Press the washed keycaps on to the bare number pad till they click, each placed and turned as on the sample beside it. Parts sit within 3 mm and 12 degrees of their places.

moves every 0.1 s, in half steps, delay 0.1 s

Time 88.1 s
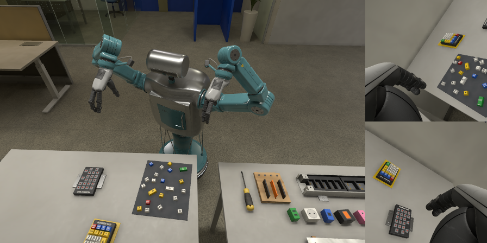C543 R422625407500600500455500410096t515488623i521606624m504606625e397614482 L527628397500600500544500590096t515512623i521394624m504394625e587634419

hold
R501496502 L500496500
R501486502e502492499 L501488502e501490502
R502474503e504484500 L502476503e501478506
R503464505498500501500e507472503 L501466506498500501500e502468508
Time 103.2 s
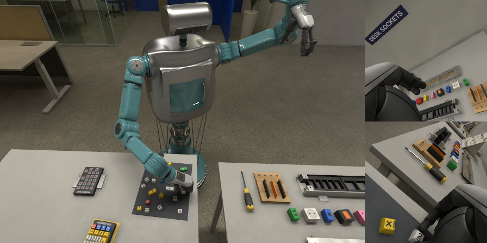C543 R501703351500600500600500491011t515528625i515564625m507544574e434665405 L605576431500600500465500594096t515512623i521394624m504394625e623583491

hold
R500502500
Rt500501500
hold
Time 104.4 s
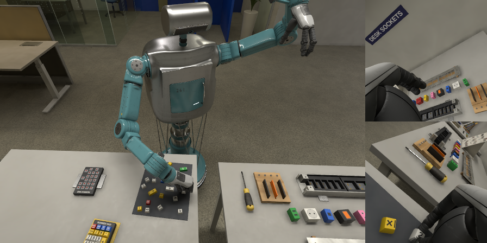C543 R501703351500600500600500491004t515533625i515560627m507544574e434665405 L605576431500600500465500594096t515512623i521394624m504394625e623583491

Rt501513496i502488496
R500498500i502488496m500500497
R500486500m500500497
R496472500500502500500m500500497
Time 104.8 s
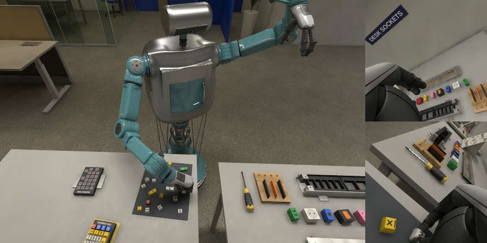C543 R501703351499600500600501491002t515534624i516559626m507544570e434664405 L605576431500600500465500594096t515512623i521394624m504394625e623583491

R477464505500510500500m500500497
R456466508500518500500
R434474515500526500500m500500497
R419482517500532500500
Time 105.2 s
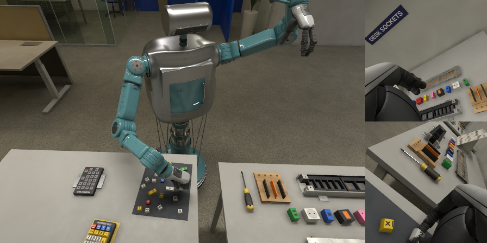C543 R496697352499600500599501484002t515534624i516560626m507544567e429664406 L605576431500600500465500594096t515512623i521394624m504394625e623583491

R406486520500538500500m500500497
R398488520500542500500
R389488521500546500500
R381490523500550500500m500501498e412492570
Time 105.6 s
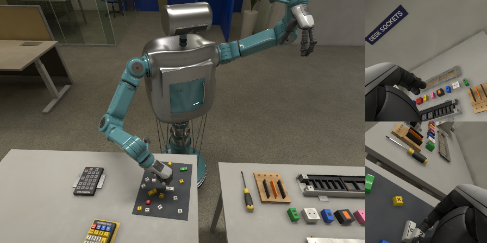C543 R477693356500600499591500458002t515534624i516560626m507544564e411666416 L605576431499600500465500594096t515512623i521394624m504394625e623583491

R377492526502550499500e417488579
R373492526502552499500e424484584
R370494525501552502500e436484588
R373498526501552502500e455492588
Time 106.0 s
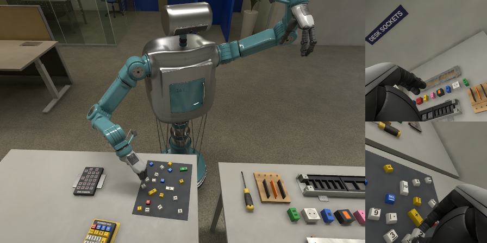C543 R448690362501600500565499424003t515534624i516560626m507545562e389662438 L605576431499600500465500594096t515512623i521394624m504394625e623583491

R375502525501552502500e472502585
R377504526501550502500
R384506524501548502500
R390506523501546502500
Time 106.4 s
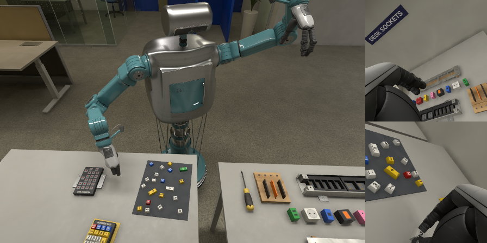C543 R421690367500600499533499406003t515535624i516560626m507545562e385663455 L605576431499600500465500594096t515512623i521394624m504394625e623583491

R399510519501542502500
R410512517503536501500
R426514517503530501500
R442514512501524502500
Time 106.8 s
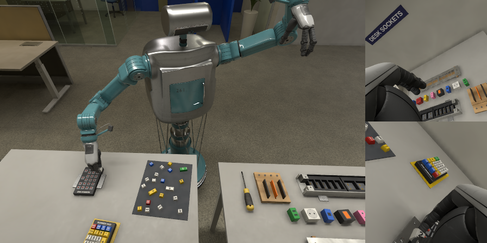C543 R403691371500600500508500400003t515535624i516560626m507545562e386665462 L605576431500600500465500594096t515512623i521394624m504394625e623583491

R467510508500514500500
R489504502
hold
R502500499499500503500
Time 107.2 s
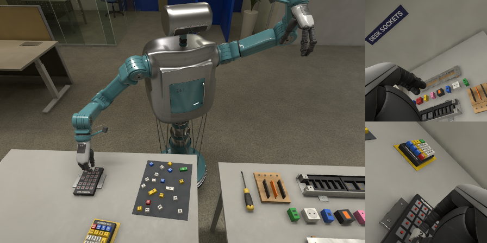C543 R395693373500600500496500400003t515535624i516560626m507545562e387666465 L605576431500600500465500594096t515512623i521394624m504394625e623583491

hold
hold
R499510498500502500500t502514495i502486495
R498520497500504500500t503515495i503484494
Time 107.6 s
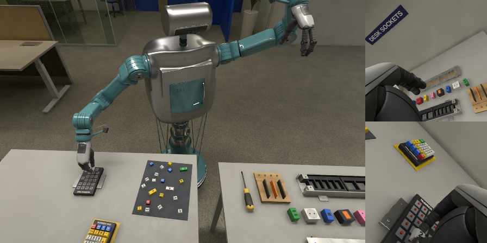C543 R395693373499600500496500400003t515535624i516560626m507545562e387666465 L605576431500600500465500594096t515512623i521394624m504394625e623583491

R498520497t503516495
R501516497
R500514500t501516495
R500512500
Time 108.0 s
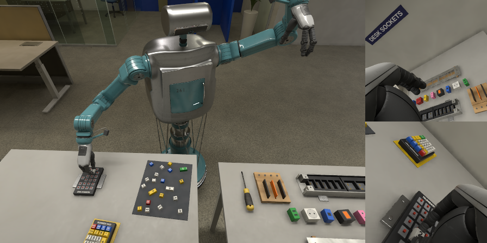C543 R395697372499600500494500400002t516535624i516559626m507545562e388667466 L605576431500600500465500594096t515512623i521394624m504394625e623583491

R500514500
R500516500
R500520500
R500526500
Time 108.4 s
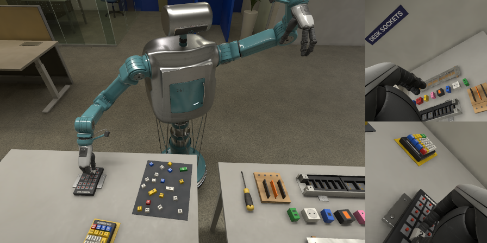C543 R395699372499600499494499400003t515535624i516559625m507545562e389668466 L605576431500600500465500594096t515512623i521394624m504394625e623583491

hold
R499524503
hold
hold
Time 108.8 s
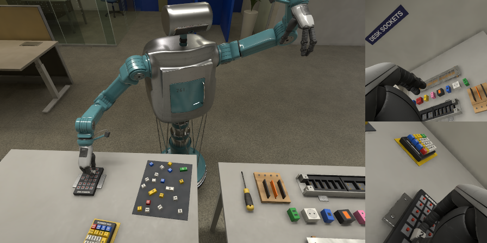C543 R395699372499600498495498400003t515534624i516559625m507545562e389668466 L605576431500600500465500594096t515512623i521394624m504394625e623583491

R499510503
R499498503t502513496i502488496
R500494500t500504499i500496499
R501488502502500499500t500499500i500501500
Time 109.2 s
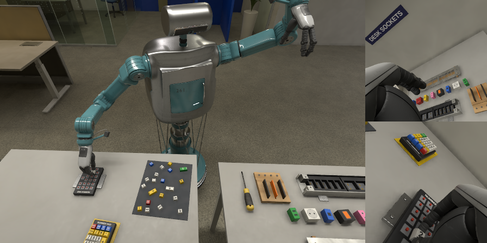C543 R395699372499600500494500400003t515534624i516559625m507545562e389668466 L605576430500600500465500594096t515512623i521394624m504394625e623583491

R501474502t500498500
R505464501t500497500i500501500
R526468505500492500500t500495500i499504500m500500502
R553478510500480500500i499504500m500497504
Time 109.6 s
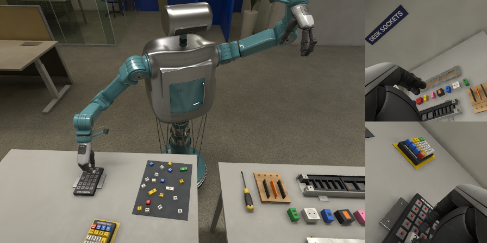C543 R396693372499600500495500400006t515532624i516561626m507545562e388667465 L605576431500600500465500594096t515512623i521394624m504394625e623583491

R580488517500470500500m500499505
R600492521500464500500m499499508
R615498524500458500500
R623504526502456499500m500500505
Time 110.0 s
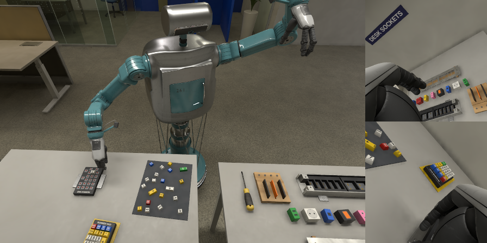C543 R414691376499600500518500402010t515529624i515564626m506543570e387666464 L605576431500600500465500594096t515512623i521394624m504394625e623583491

R626510526502454499500
R624514527501454497500m500500502
R618518524501456497500
R607520522501460497500
